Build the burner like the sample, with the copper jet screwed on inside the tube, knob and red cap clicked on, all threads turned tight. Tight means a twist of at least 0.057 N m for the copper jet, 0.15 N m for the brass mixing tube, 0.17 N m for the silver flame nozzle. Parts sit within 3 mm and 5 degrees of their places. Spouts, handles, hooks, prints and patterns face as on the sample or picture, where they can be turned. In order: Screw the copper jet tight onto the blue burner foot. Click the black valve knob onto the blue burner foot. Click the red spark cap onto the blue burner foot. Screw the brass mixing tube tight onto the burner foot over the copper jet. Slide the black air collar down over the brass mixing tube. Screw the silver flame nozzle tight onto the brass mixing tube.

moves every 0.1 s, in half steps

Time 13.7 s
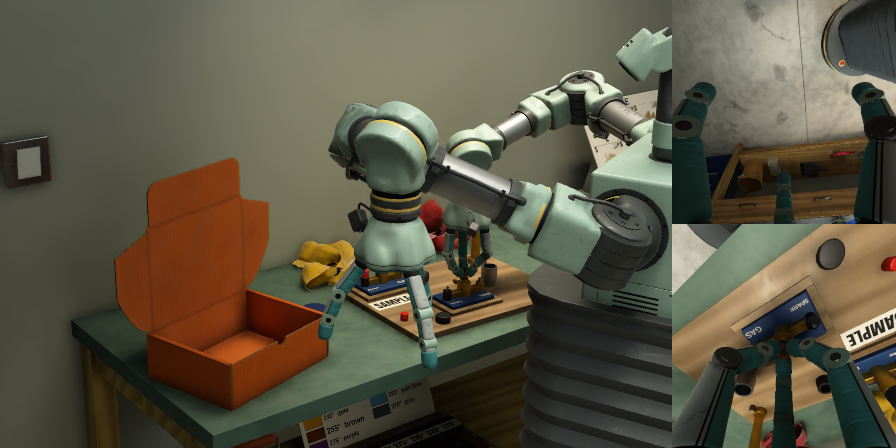C520 R570710766501600500417500557007t500488646i510505646m490506646e630631796 L522648561500600500554500584142t500582647i571459647m429459647e518607628

R503498500499638501500
R504498501500638500500
R504500498501640501500
R504500498501638501500
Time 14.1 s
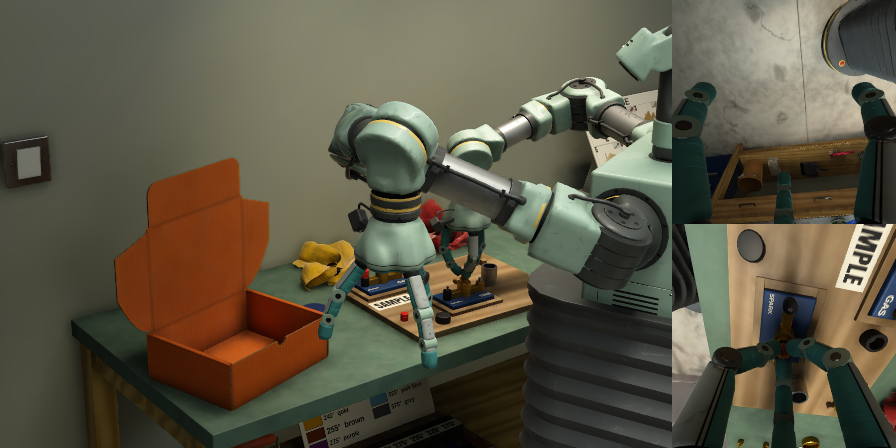C520 R570710766500600500488500599007t500488646i510505646m490505646e631634797 L522648561500600500554500584142t500582647i571459647m429459647e518606628

R504500498501638501500
R504500498500638500500
R504498498500640500500
R504500498499640501500
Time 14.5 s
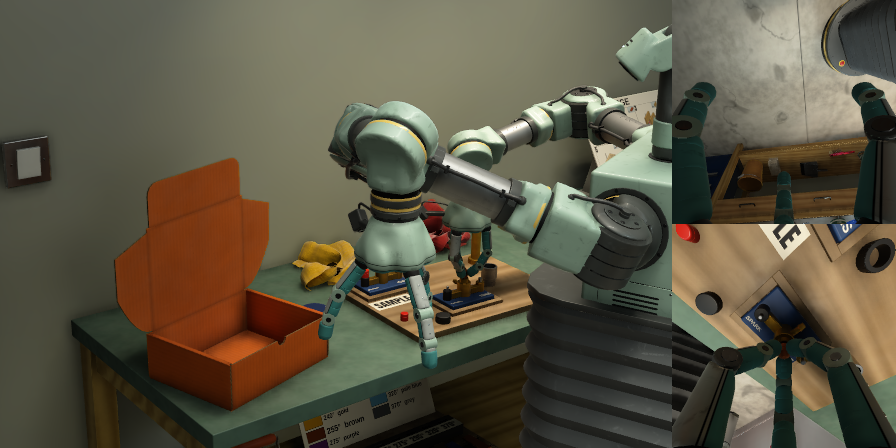C520 R570710766500600500567500574007t500488646i510505646m490506646e632638798 L522648561500600500554500584142t500582647i571459647m429459647e518606628

R504500498499638501500
R504500498500638500500
R503500497500638500500
R501500499500638500500
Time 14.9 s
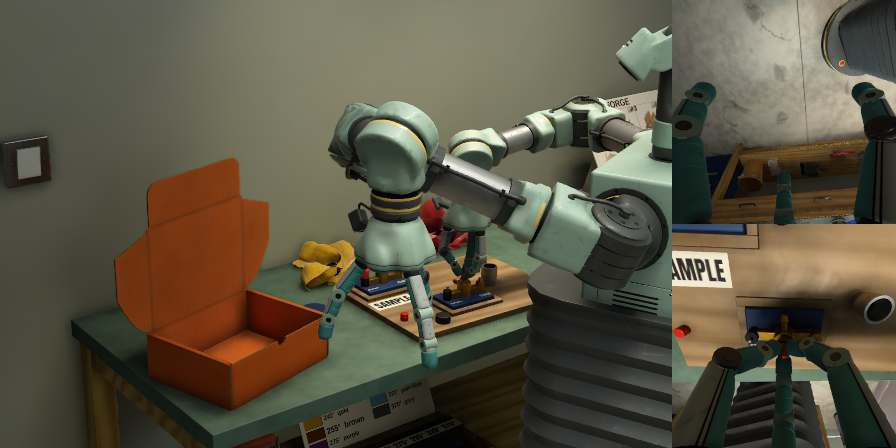C520 R570710766500600500600500498007t500488646i510505646m490505646e633644798 L522648561500600500554500584142t500582647i571459647m429459647e518606628

R501500499500638500500
R501500499500638500500
R501500499500638500500
R501500499500638500500
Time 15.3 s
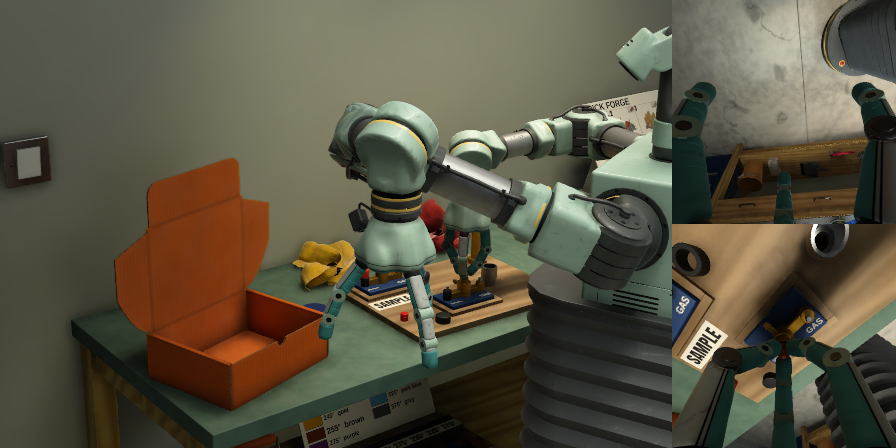C520 R570710766500600500565500424007t500488646i510505646m490506646e633649798 L522648561500600500554500584142t500582647i571459647m429459647e518606628

R501500499500638500500
R501500499500638500500
R501500499500638500500
R501500499500638500500t500511494i487494492m512492493
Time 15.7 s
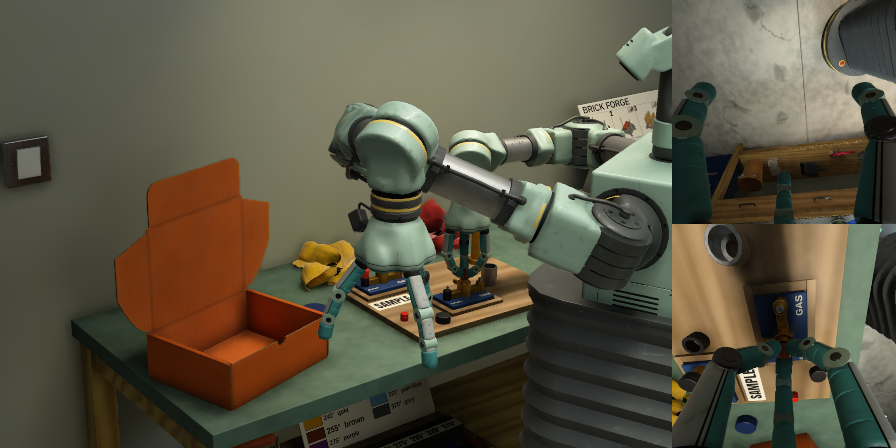C520 R570710766500600500496500400007t500488646i510505646m490505646e633655797 L522648561500600500554500584142t500582647i571459647m429459647e518606628

R501500501500638500500
R501500501500638500500
R501500501501638501500
R503500500501632501500
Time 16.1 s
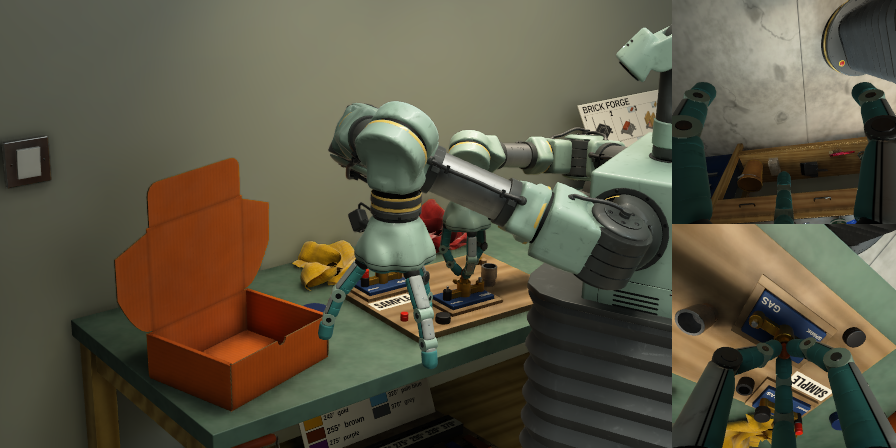C520 R570710766501600500416500446007t500489646i510506646m490506646e633661796 L522648561500600500554500584142t500582647i571459647m429459647e518606628

R501500499501592501500
R500500500500546500500
hold
hold
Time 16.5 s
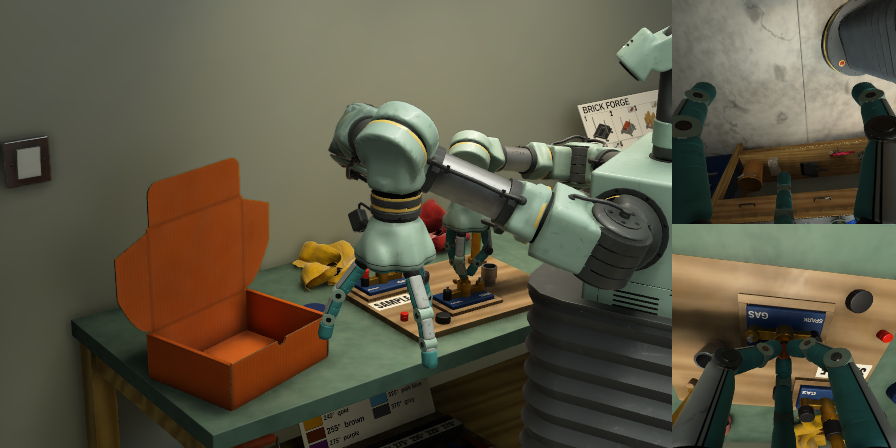C520 R570710766501600500401501484007t500489646i510506646m490505646e633665795 L522648561500600500554500584142t500582647i571459647m429459647e518606628

hold
R503498500500500500500
hold
hold
hold
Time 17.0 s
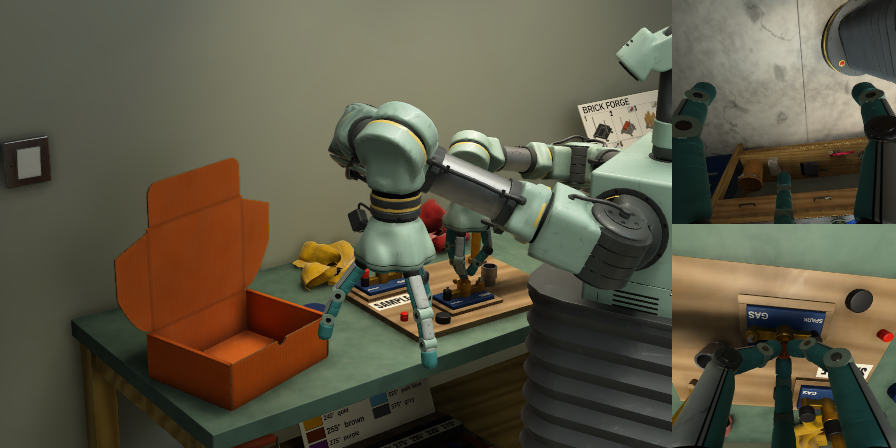C520 R570710766501600500401501485007t500489646i510506646m489506646e633665795 L522648561500600500554500584142t500582647i571459647m429459647e518606628

R503498500500500500500
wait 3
R503498500499492501500t500507496i491495495m509495495
R500500500499478501500t500502499i497498499m503498499
R500500500499438501500t500499500i501500500m499500500
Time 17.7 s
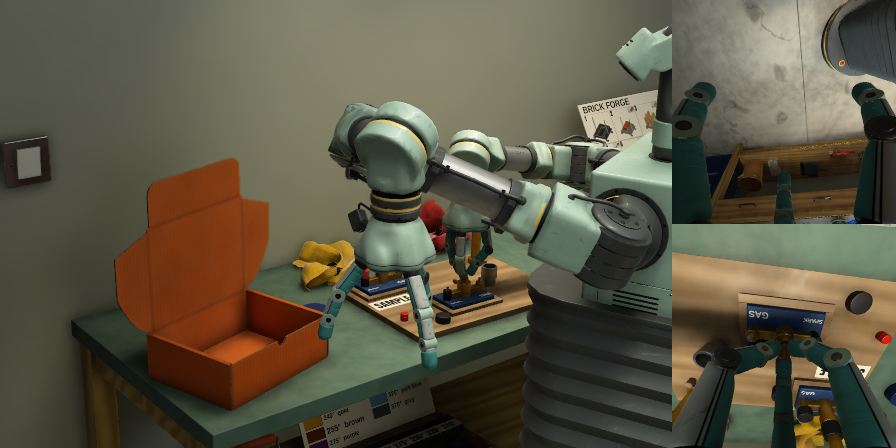C520 R570710766500600500402500480008t500488646i510506646m489506647e633664795 L522648561500600500554500584142t500582647i571459647m429459647e518606628

R501498499499396501500t500498500i502501500m498501500
R503498500500366503500t500497500i503502500m497502500
R503498500501358501500t500497500i503502500m497502500
R503498500501356501500
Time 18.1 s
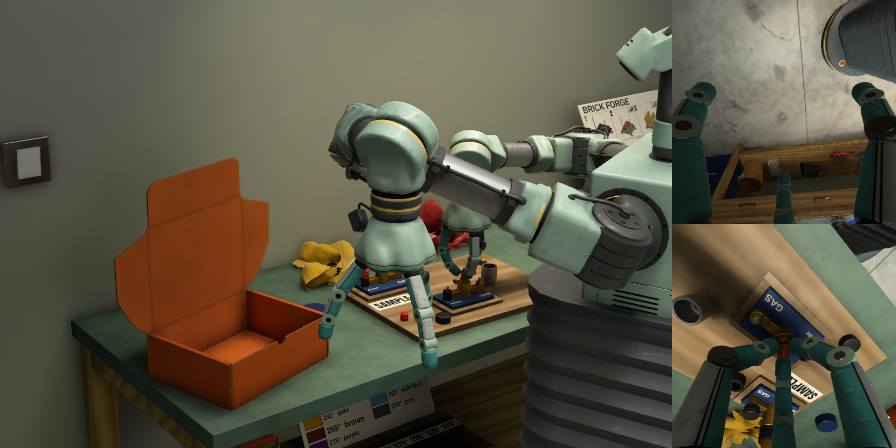C520 R570710766500600500430499428014t500485646i513507646m487507647e633659796 L522648561500600500554500584142t500582647i571459647m429459647e518606628

R503496500500356500500m498502500
R503496500500356500500t500499500i501501500
R503496500500356500500i501501500
R503498500500354500500t500499500
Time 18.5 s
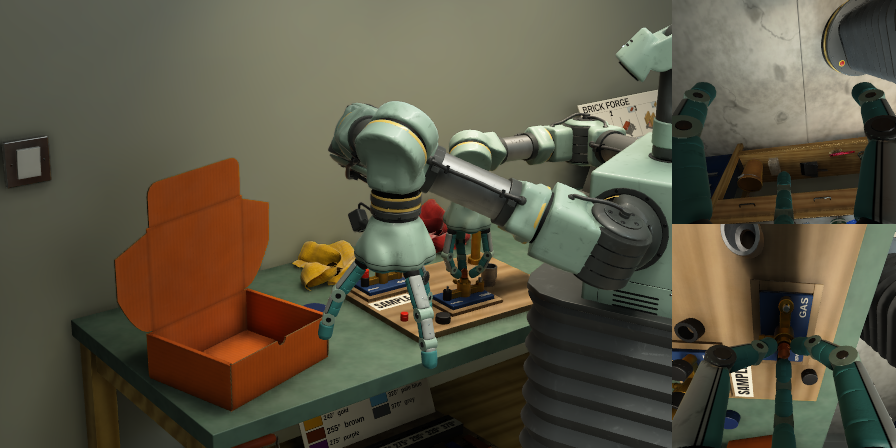C520 R570710766500600500522500403019t500483646i515508646m484509647e633652797 L522648561500600500554500584142t500582647i571459647m429459647e518606628

R501498499500354500500
R501498499500356500500
R501496499500356500500
R503496500499356501500
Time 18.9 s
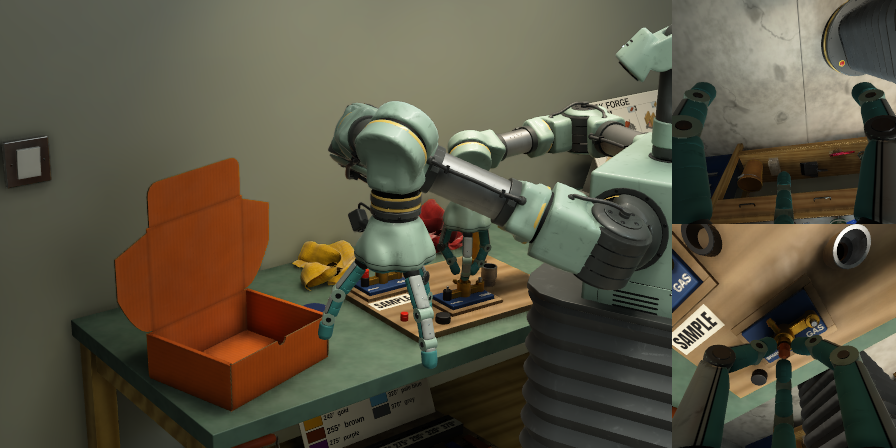C520 R570710766500600500585500447019t500482646i515509646m484509647e633646798 L522648561500600500554500584142t500582647i571459647m429459647e518606628

R503498500499354501500
R503498500500354503500
R503498500501354501500
R503496500501356501500
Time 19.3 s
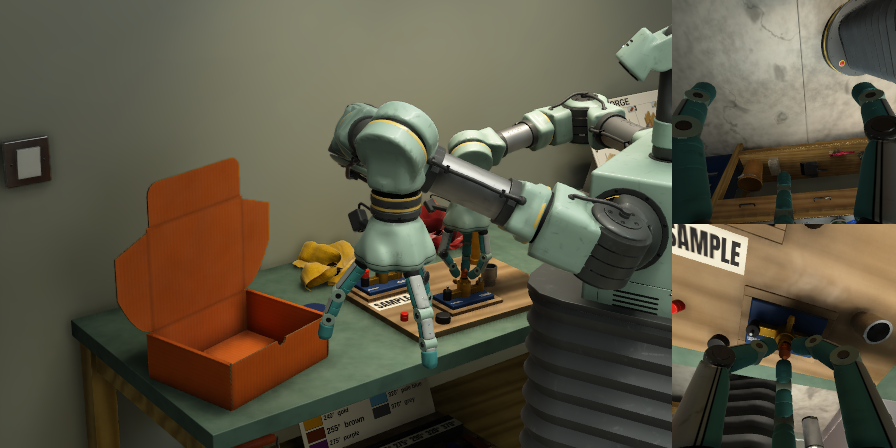C520 R570710766500600500594500533019t500482646i515509646m484509647e632640798 L522648561500600500554500584142t500582647i571459647m429459647e518606628

R503498500500356500500
R503498500500356500500
R503498500500356500500
R503498500500354500500
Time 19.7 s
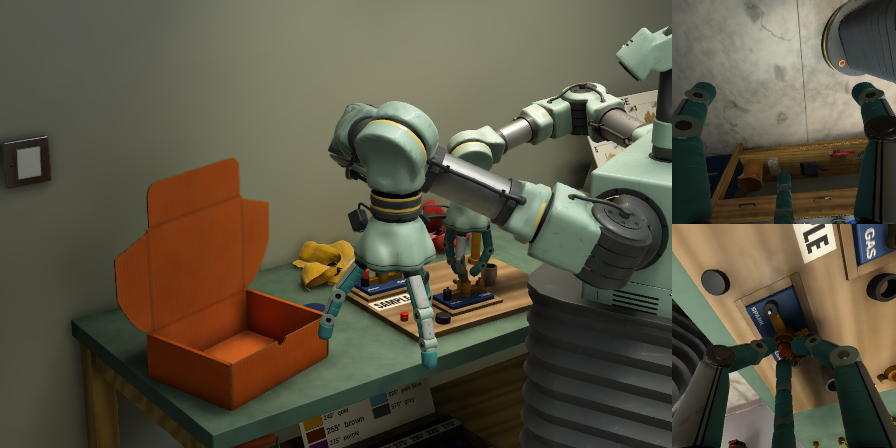C520 R570710766500600500534500594019t500482646i515509646m484509647e632635797 L522648561500600500554500584142t500582647i571459647m429459647e518606628

R503496500500354500500
R503498500500354500500
R501498499500356500500
R501498499499356501500
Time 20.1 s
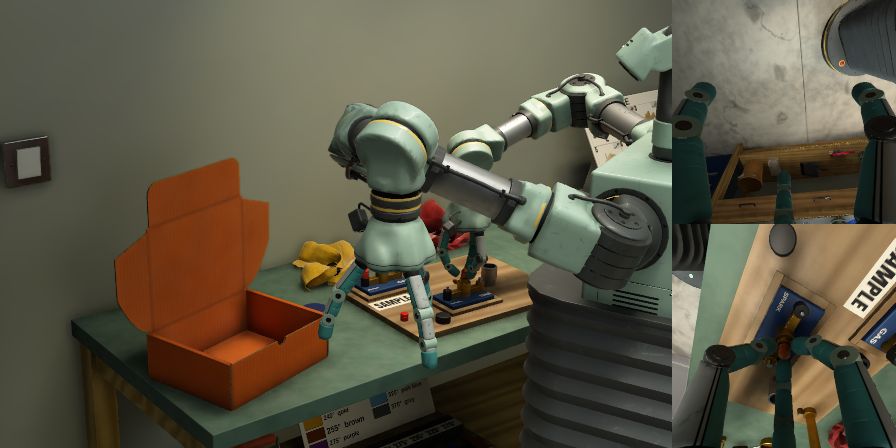C520 R570710766500600500438500579019t500482646i515509646m484509647e631631796 L522648561500600500554500584142t500582647i571459647m429459647e518606628

R503498500499364501500
R503496500500404500500
hold
R503498500
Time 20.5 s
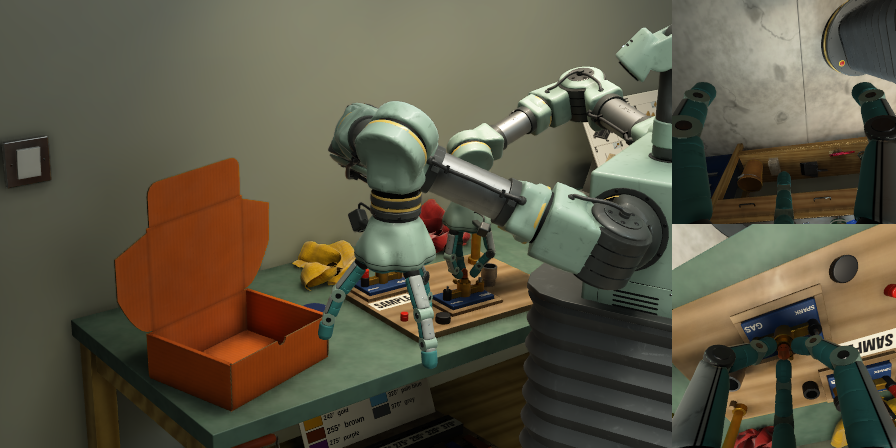C520 R570710766500600500404500528019t500482646i515509646m484509647e630628796 L522648561500600500554500584142t500582647i571459647m429459647e518606628

hold
hold
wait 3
R504498501
hold
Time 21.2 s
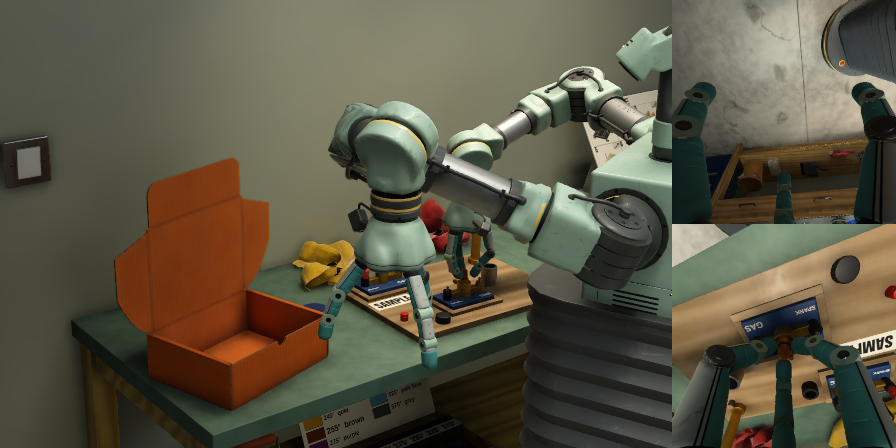C520 R570710766500600500404500526019t500482646i515509646m484509647e630628796 L522648561500600500554500584142t500582647i571459647m429459647e518606628

hold
hold
R501496499t500503500i497498500m504498500
R500494497500504503500t500504500i496498500m505498500
R500494497500510503500t500504500i496498500m505498500
